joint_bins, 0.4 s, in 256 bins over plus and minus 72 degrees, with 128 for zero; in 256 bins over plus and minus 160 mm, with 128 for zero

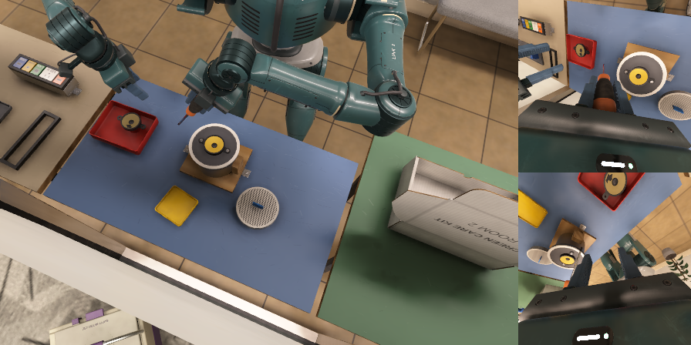R joints 89 83 -75 122 -64 100 95, 305 -309 235, -18 26 -95, -79 -62 -2, 48. L joints 92 5 -78 100 -83 73 -100, 338 -152 254, -8 -46 -88, 24 85 -47, 29. Torso joints 388. Base. Camera 754 24 903, -39 -1 -92, -16 99 5

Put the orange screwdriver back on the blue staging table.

127 122 132 124 145 106 169 111 118 141 125 151 99 103 168 0 128 128 128 128
